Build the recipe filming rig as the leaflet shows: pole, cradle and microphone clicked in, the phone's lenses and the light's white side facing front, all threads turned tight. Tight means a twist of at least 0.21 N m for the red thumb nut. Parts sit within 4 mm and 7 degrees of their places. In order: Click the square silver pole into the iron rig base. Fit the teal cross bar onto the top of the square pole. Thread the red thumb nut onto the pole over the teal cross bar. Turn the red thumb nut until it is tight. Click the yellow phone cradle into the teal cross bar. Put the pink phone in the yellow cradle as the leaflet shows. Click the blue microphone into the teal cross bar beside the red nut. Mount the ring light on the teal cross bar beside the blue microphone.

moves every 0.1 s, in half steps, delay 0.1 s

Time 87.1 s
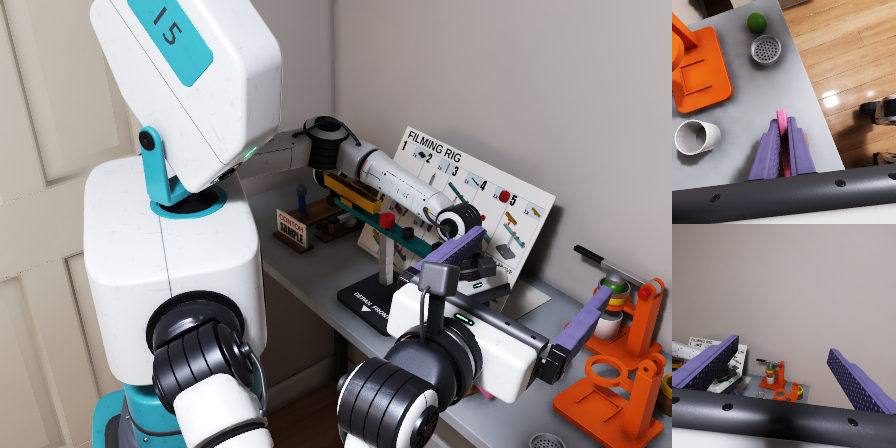C532 R549611402563507577577511437128e494680343 L563730490518590461409500458011e494653563

L471424484500496500500e491450514
L452416480e482444522
L441406493496496499500
L441400514496494499500
L446398537494494498500
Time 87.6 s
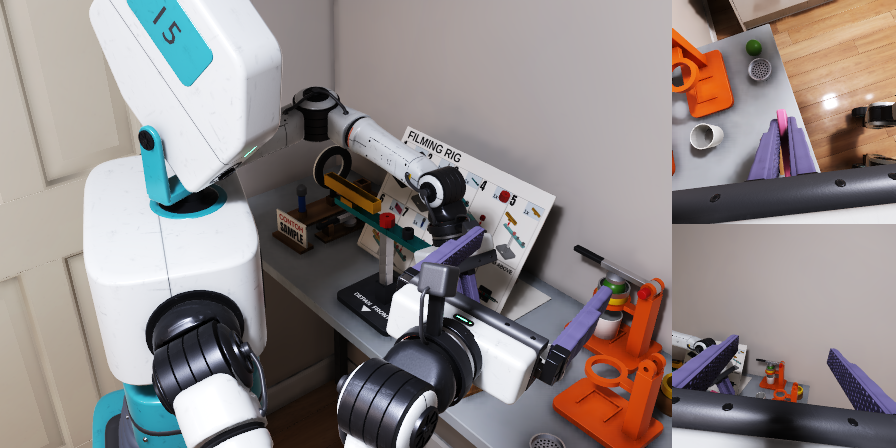C532 R549611402563507577577511437128e494680343 L554709487520590461411501455011e490639569

L450402555494496498500
L454406569494494498500
L460410579494494498500
L463418589497494501500
L462426597501494503500e425482537
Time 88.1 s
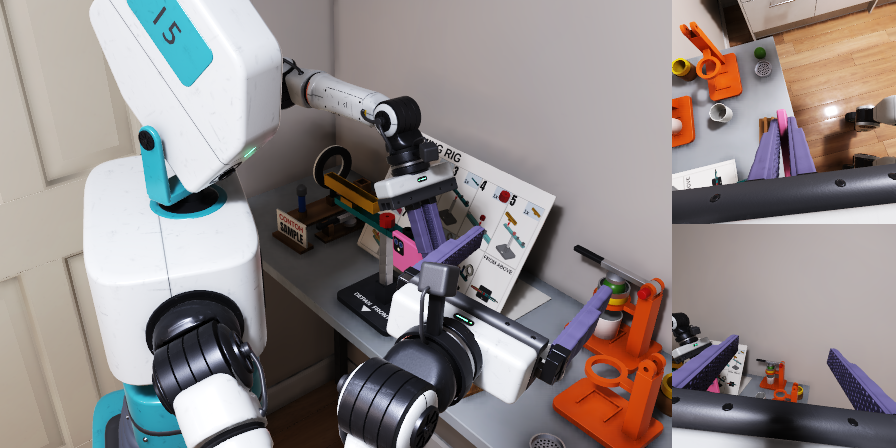C532 R549611402563507578577511437128e494680343 L541683503525587458414501450011e471631585

L463434601503494503500
L463440608505492504500
L462450612507492504500
L462460616507494504500
L460470617505496504500
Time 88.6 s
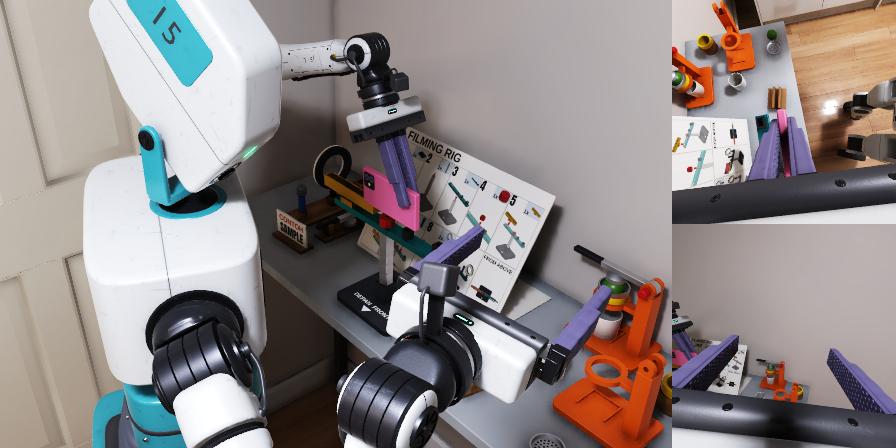C532 R549611402563507578577511437128e494680343 L529665534526589463418500443011e449630594

L459482619505496504500
L459498615503496503500e441516512
L459514607501496503500
L466530586
L474540561
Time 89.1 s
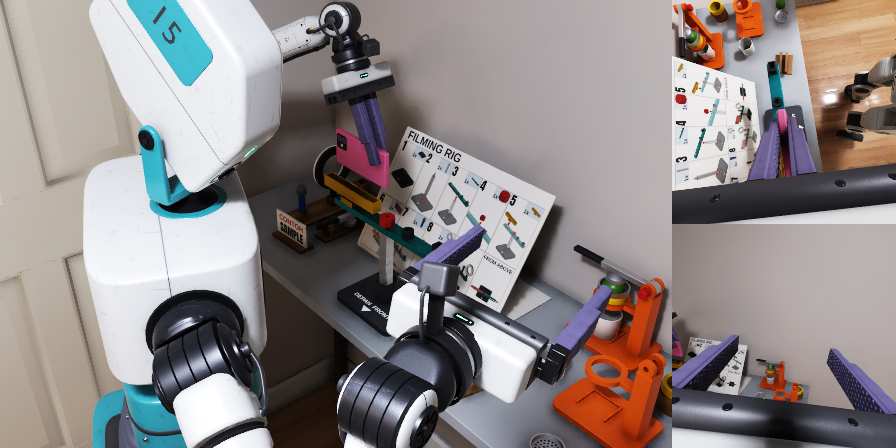C532 R549611402563507578577511437128e494680343 L519663561526590465419500441011e436634597

L487540534
L496534513
L499520504
hold
hold
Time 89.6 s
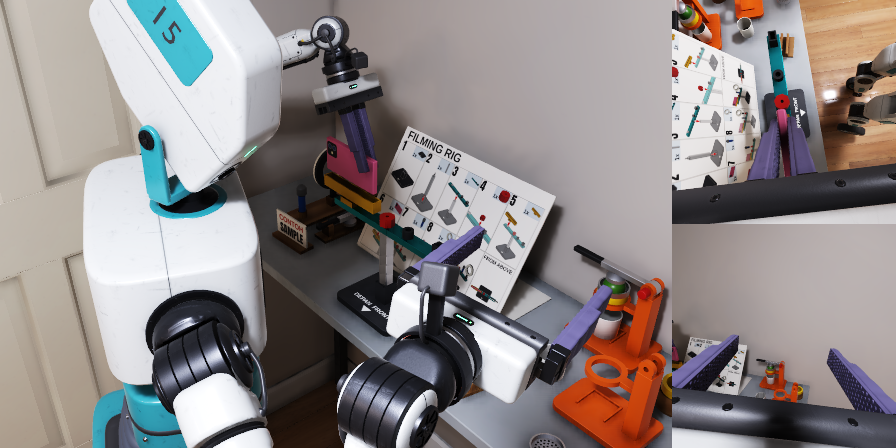C532 R549611402563507577577511437128e494680343 L516672570525590466420500441011e429639598

L500506500
L500512500
L499516502
L499516502
L500518500
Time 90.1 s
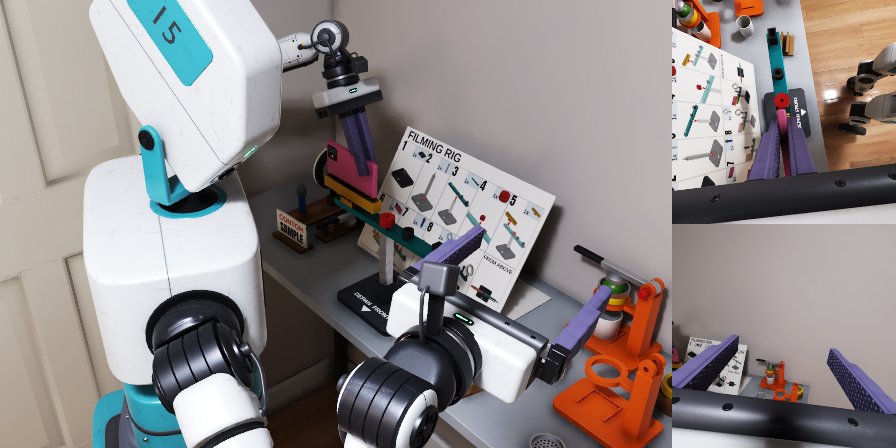C532 R549611402563507577577511437128e494680343 L516675570525590466420500441011e428640598

L500522500
L500524500
L500524500
L500514500
hold
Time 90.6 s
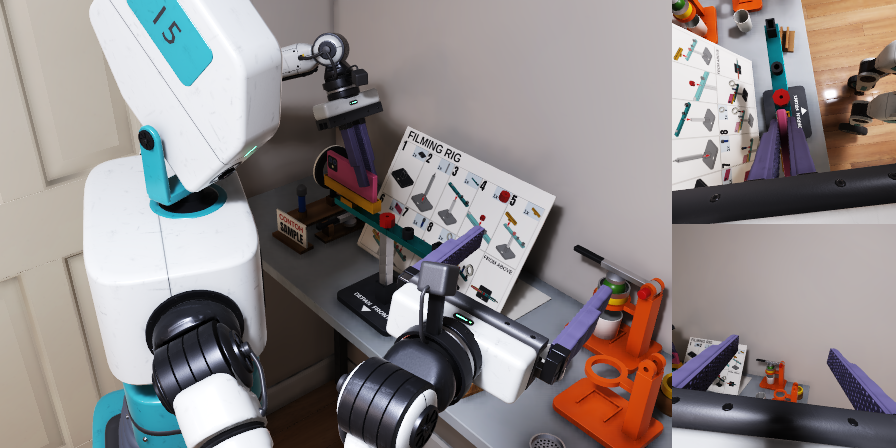C532 R549611402563507577577511437128e494680343 L516681570525590466420500441011e427641598

hold
L500502500500500500522
hold
hold
hold
hold
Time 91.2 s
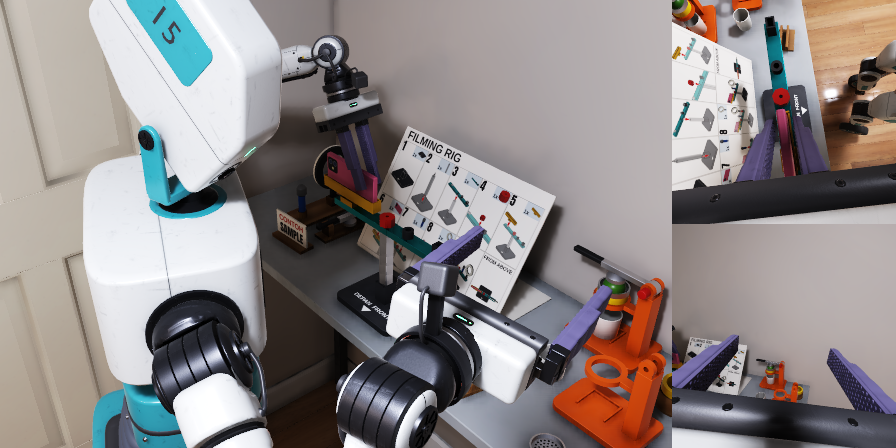C532 R549611402563507577577511437128e494680343 L516681570525591466420500441033e427641598

hold
L500496500
L499484502
L497468501
L497452503
L496442505
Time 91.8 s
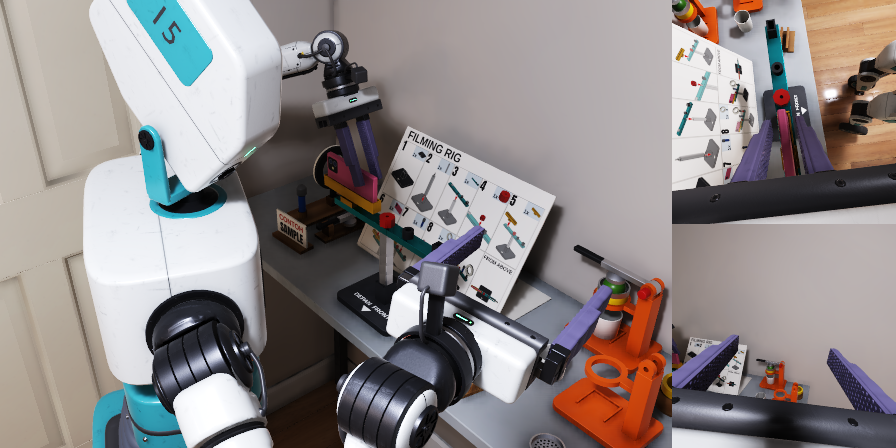C532 R549611402563507577577511437128e494680343 L516677570525591466420500440033e428640598

L490440511498492499500
L480442523498484499512
L460446546497474497500
L445450566496462494500
L434464581494452492500
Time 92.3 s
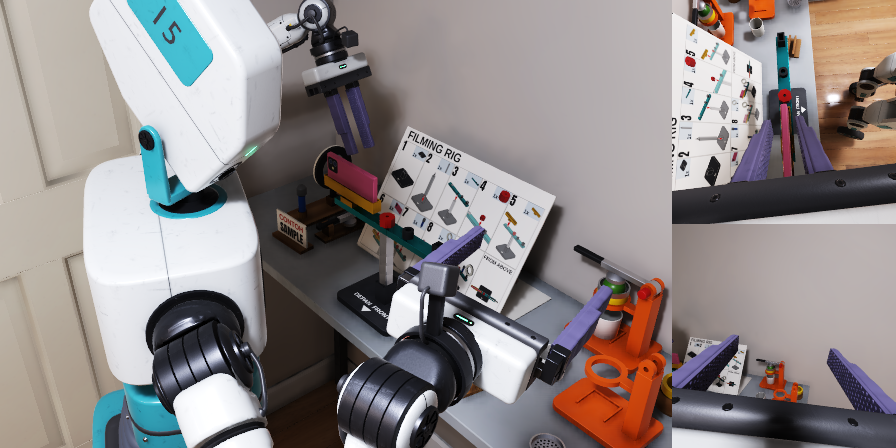C532 R549611402563507577577511437128e494680343 L511662576531590468427500432033e425639598

L431484589492446491500
L434508592493444489500e414550480
Re501500498 L441528592495442488500e418558473
L446544588497440489500e421560466
L452558583499440489500e421558458
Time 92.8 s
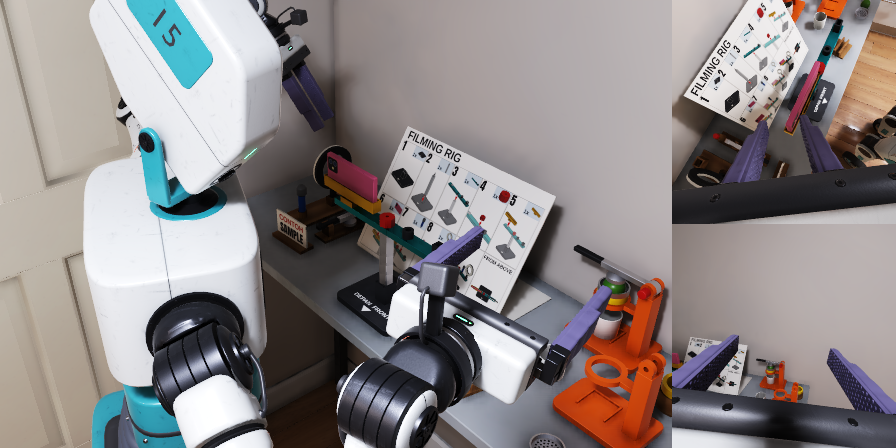C532 R549611402563507578577511437128e494680342 L493660600552584484470500405045e403651594

L457572581501440490500e427550453
L460580577501440492500e431550448
L463588574501440492500e438544446
L464592572502442492500e447534449
L468596567504450493500e458528455
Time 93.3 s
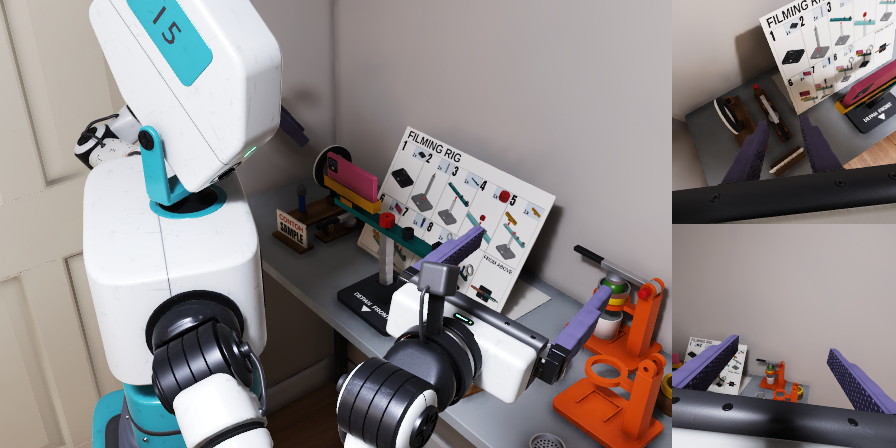C532 R549611402563507578577511437128e494680343 L482680622560578517526500404045e384665581

L472594560504456493500e470522463
L477582551504468495500e481520473
L482570543503478497500e491516482
L486568537e497512491
L488568536500496500500e501510496
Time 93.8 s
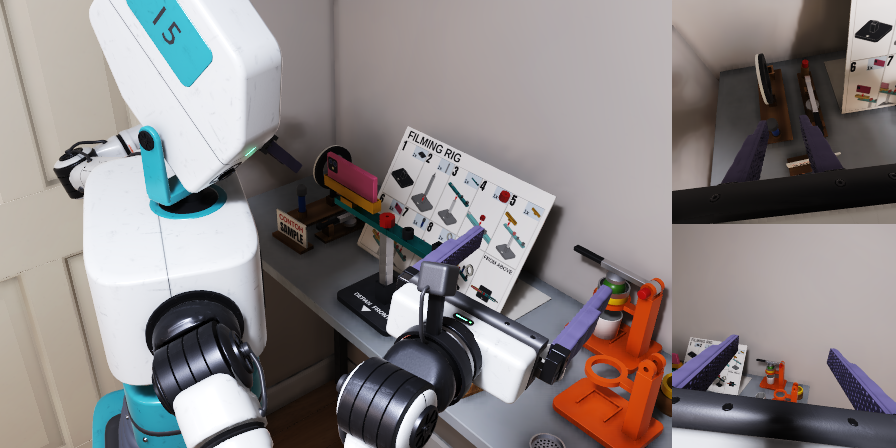C532 R549611402563507578577511437128e494680343 L474705638554574540560500420045e376672572

L493564534e507506504
L503554530e510506508
L510540522
L512526514
L508514507
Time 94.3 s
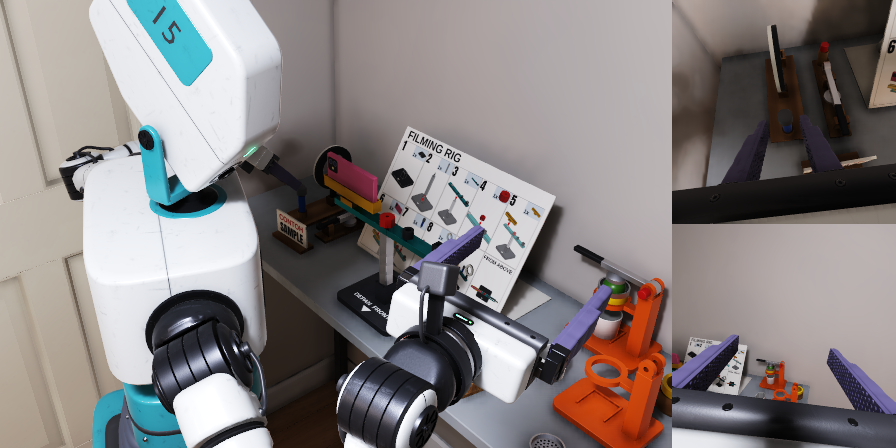C532 R549611402563507578577511437128e494680343 L474719646553574541560500420045e378673573

hold
hold
hold
L509512505
L519526513
L529538520
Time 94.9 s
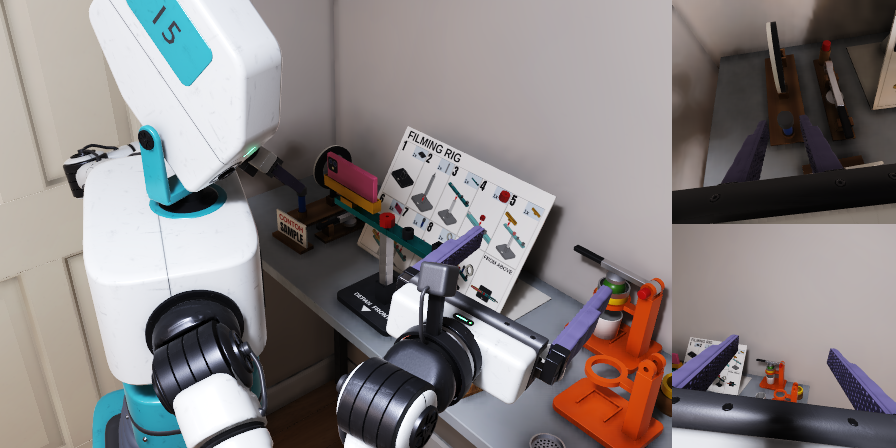C532 R549611402563507577577511437128e494680343 L476722647553574541560500420045e380673575

L533544521e532504525
L527538519
L520528515
L510514508
hold
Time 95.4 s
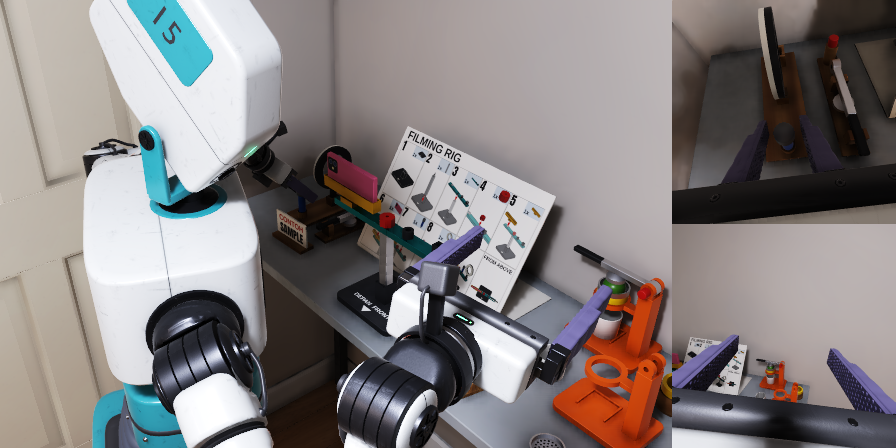C532 R549611402563507578577511437128e494680343 L483732652553574541560500420045e387672581

hold
L498500499500502500460
L500500500500502500460
L500500500500500500460
hold
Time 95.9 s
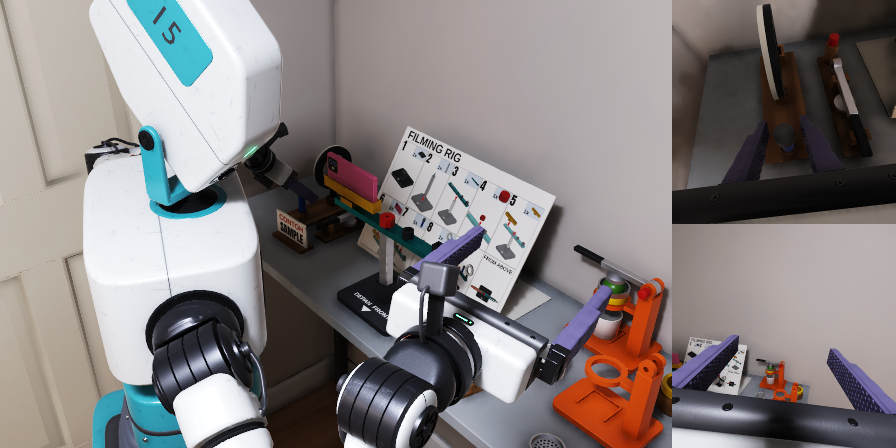C532 R549611402563507577577511437128e494680343 L483732653554574540560500420045e387672581

L500500500500500500460
hold
hold
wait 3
L500484500
L501466498
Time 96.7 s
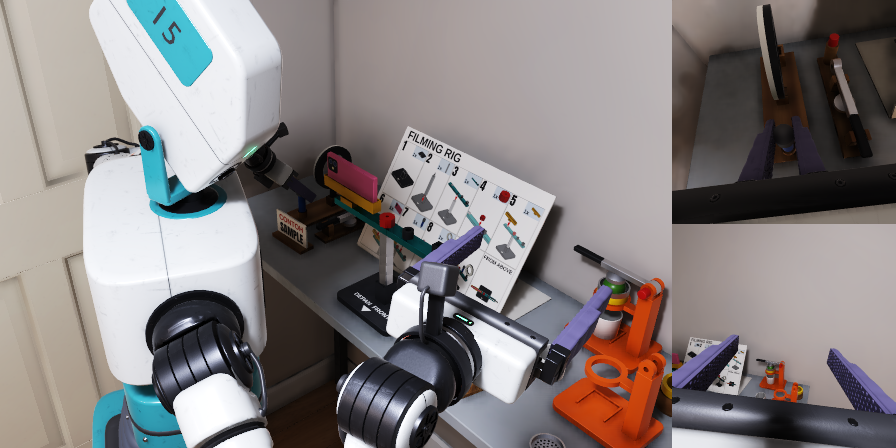C532 R549611402563507577577511437128e494680343 L483732653553574540560500420023e387672581

L496454492
L492446485e487502489
L488430471e480504483
L486412458498502499500e476500482
L486400447e478494484
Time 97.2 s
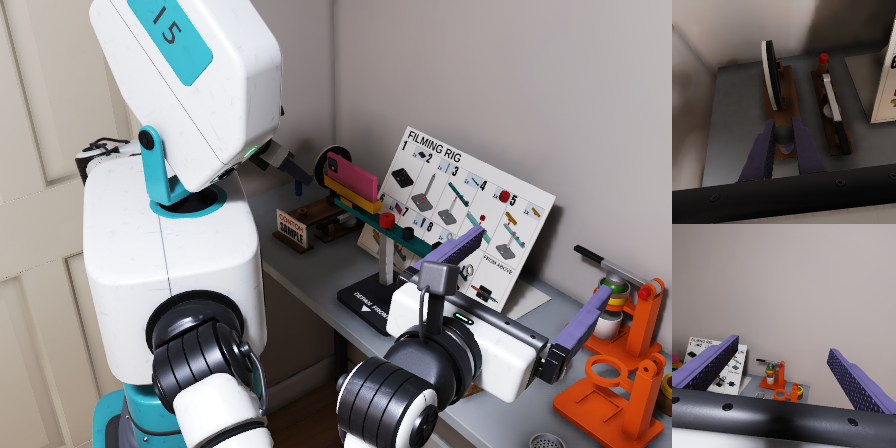C532 R549611402563507577577511437128e494680343 L481716648554574540560500420023e384672579

L489392442499504502500e484492491
L497390438499504502500e496490501
L504392436498504499500e507486511
L512392437498504499500e517482520
L517392434499506502500e529476533
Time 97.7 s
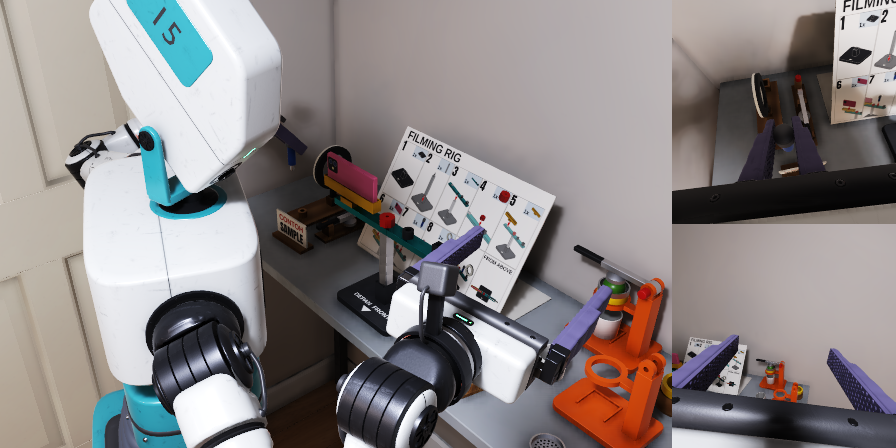C532 R549611402563507577577511437128e494680343 L480684630555574538557500418023e382669578

L526394433499506502500e540470540
L535398431e554460549
L544402428498504499500
L550410424500506500500
L559418422500506500500
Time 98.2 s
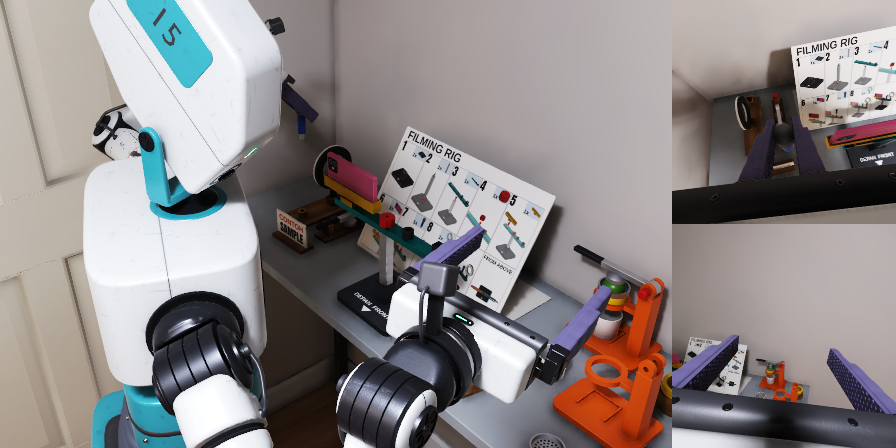C532 R549611402563507577577511437128e494680343 L489659613556575536554500416023e393660588

L566428420500506500500
L575442417
L581458413501504498500
L586478410501506498500e587436509
L586498410e584442502
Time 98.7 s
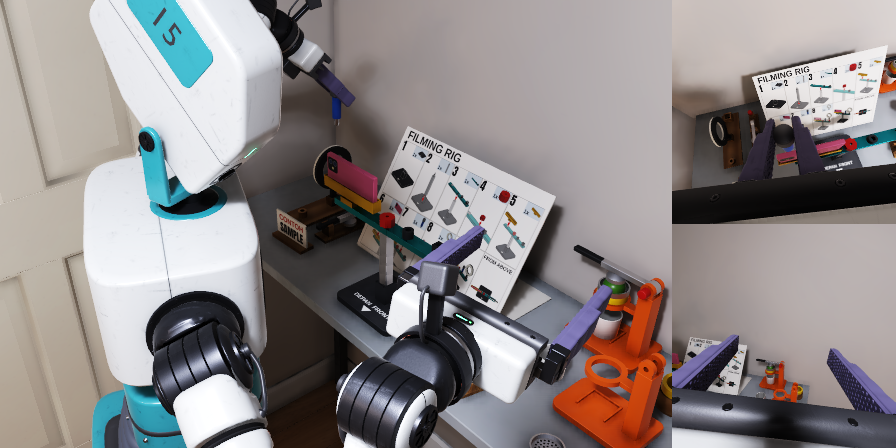C532 R549611402563507577577511437128e494680343 L511643587557575534550501413023e422638598

L583520411499506497500e577454496
L580538410e576464491
L572556414501504498500
L565570418501504498500
L554578425498506499500
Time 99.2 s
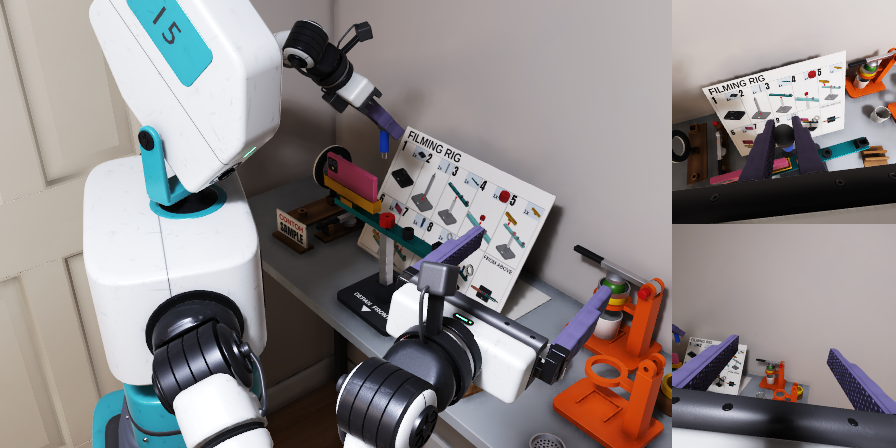C532 R549611402563507577577511437128e494680343 L531655563559574532547501412023e444628595

L541580433
L528576446
L519566460501502498500e537506489
L510550476
L504536489
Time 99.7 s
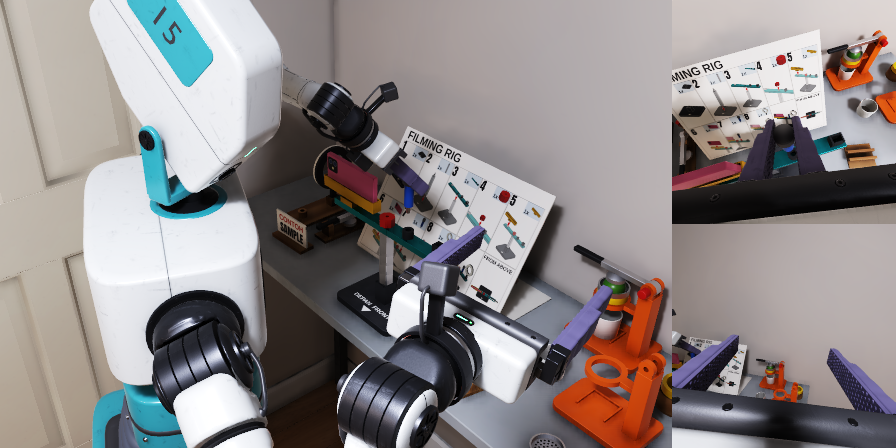C532 R549611402563507577577511437128e494680343 L538673551560574531545500411023e455630592

L501520496
hold
hold
hold
L497506501499500502500
L496514501
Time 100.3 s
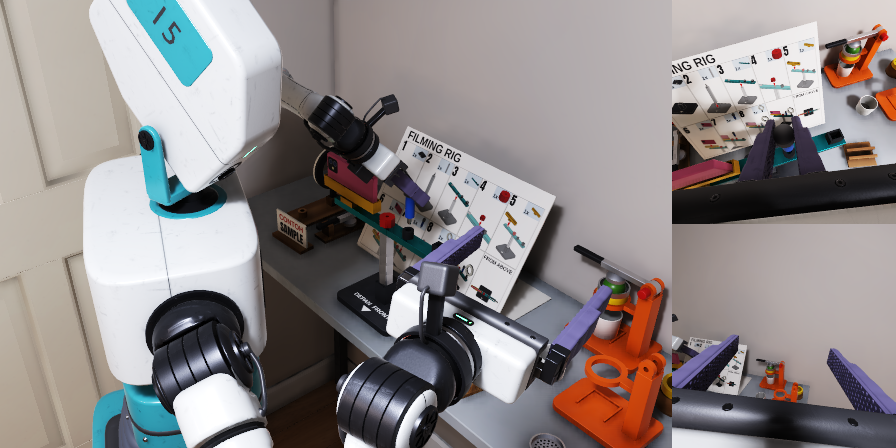C532 R549611402563507577577511437128e494680343 L539676550560574530545500411023e457631592

L496518499
L498516499
L500518500502502501500
L500520500
L500522500500500500500
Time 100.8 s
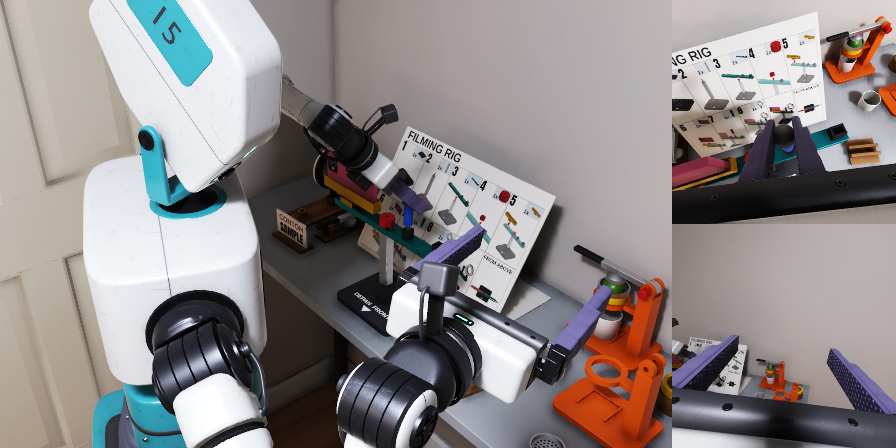C532 R549611402563507577577511437128e494680343 L538681550560574530544501410023e457633592

L500522500
L500522500
L498526499
L499528502
L499528502
